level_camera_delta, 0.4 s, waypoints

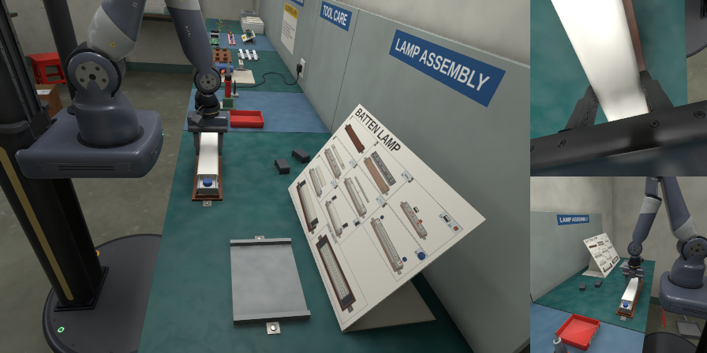R -131 477 804, 0 100 0, -99 0 -12, 55. Base. Camera 527, 5 57 82, 100 -9 0

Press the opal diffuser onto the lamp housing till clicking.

R500507500500500500513 B500500500
